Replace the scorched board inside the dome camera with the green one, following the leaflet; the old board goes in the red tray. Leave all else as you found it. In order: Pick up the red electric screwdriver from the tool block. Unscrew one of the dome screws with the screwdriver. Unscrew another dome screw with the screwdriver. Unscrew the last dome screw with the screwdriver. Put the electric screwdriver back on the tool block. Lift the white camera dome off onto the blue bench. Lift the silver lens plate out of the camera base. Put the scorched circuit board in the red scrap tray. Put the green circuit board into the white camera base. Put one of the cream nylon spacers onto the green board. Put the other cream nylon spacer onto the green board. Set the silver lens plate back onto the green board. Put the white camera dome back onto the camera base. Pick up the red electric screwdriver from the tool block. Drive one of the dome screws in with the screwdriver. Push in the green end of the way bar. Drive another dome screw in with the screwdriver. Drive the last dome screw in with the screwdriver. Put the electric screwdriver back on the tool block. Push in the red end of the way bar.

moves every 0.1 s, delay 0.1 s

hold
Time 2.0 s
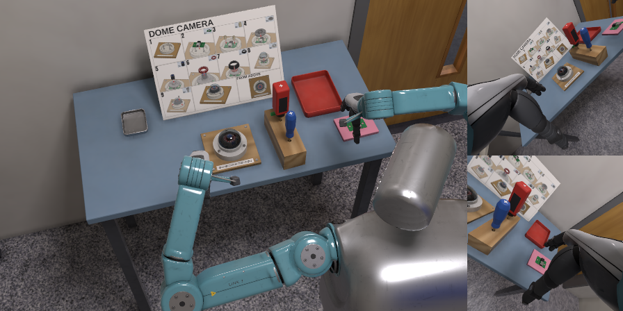C554 R572822513500600500485500599096t515488623i524605624m506606625e648783494 L471808457500600500515500401096t515512623i523394624m506394625e461808381

hold
Ri501500500
Ri502500500m501500500
Rm502500500
Rm502500500
hold
Ri501500500
hold
hold
hold
Li501500500
Li502500500m501500500
Li502500500m502500500
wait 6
R500501499499501501500
R499502498497501503500
R499503496494502504500e505499500
R499503494492503506500e506499500
R498503493490505508500e508499500
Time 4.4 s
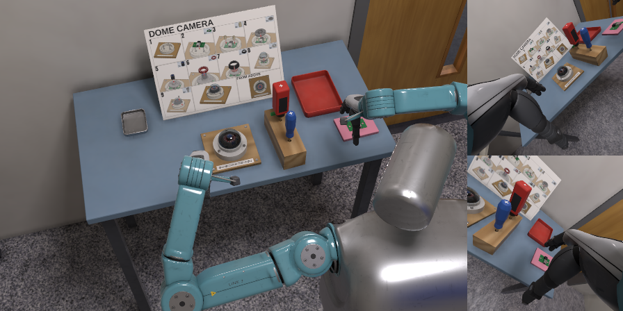C554 R571823512495600494487505599096t515488623i524605624m506606625e649783494 L471808457500600500515500401096t515512623i523394624m506394625e461808381

R497503491488506510500e510499500
R497502489485508512500e512499500
R497501487483509513500e514500500
R496499486480511515500e515502500
R495495485477513516500e517500499
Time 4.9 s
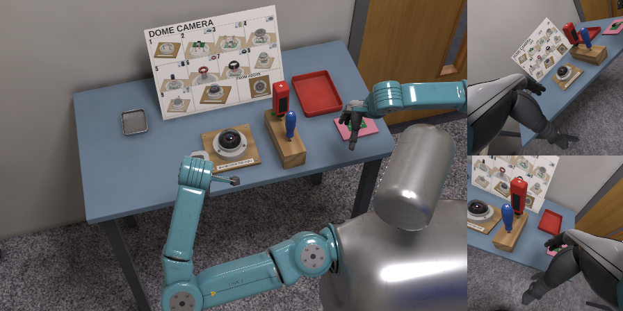C554 R569824505473592472497529596096t515488623i524605624m506606625e655783494 L471808457500600500515500401096t515512623i523394624m506394625e461808381

R495492484474516517500e519502499
R494487484472518518500e521501498
R494482485469520519500e521503498
R494476488466522519500e523503497
R495470493462525520500e524503496
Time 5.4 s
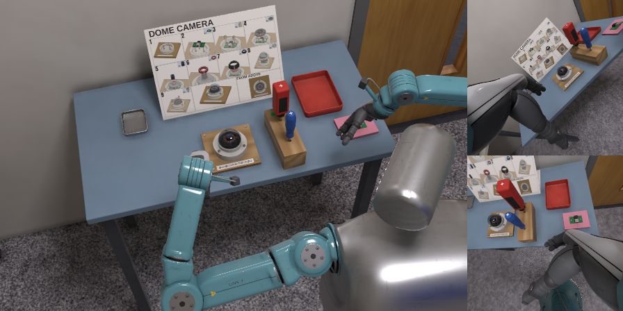C554 R563814496429549449508577563096t515488623i524605624m506606625e667784493 L471808457500600500515500401096t515512623i523394624m506394625e461808381

R497463498459526520500e525500494
R500458504456527520500e527502493
R504455512453529520500e526505493
R508453521449529520500e526505492
R515452530445529520500e527504490
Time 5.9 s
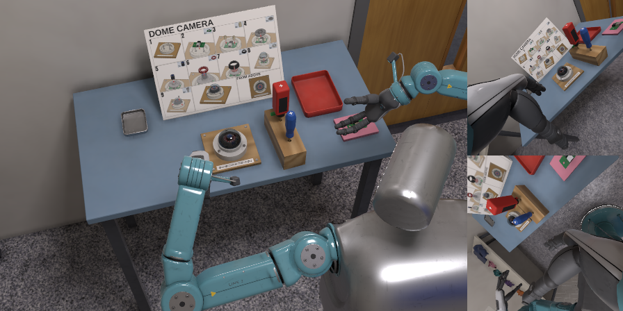C554 R563792499403489477490599495096t515488623i524605624m506606625e678785490 L471808457500600500515500401096t515512623i523394624m506394625e461808381

R522452538443529521500e529506488
R530456545441528522500e528506487
R538463551438527524500e529506485
R546472556436526526500e528506484
R553481557435525528500
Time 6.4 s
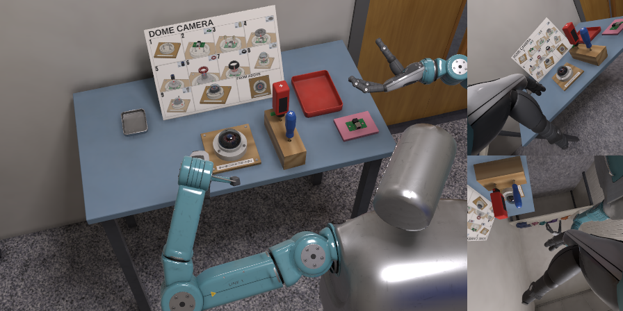C554 R579769525423468556436536432096t515488623i524605624m506606625e692787483 L471808457500600500515500401096t515512623i523394624m506394625e461808381

R561491556434523530500
R566502552434522533500
R569514546435522536500
R571524538436522538500
R571532528437522540500
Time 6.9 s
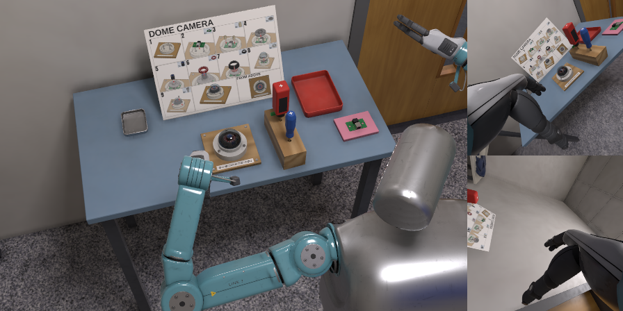C554 R614771553459528587430430489096t515488623i524605624m506606625e706790473 L471808457500600500515500401096t515512623i523394624m506394625e461808381

R568538517438522541500
R563544506440523541500e520506475
R557546496443523540500e518504475
R547535491451521532500e512504481
R527508495468511512500e500496500
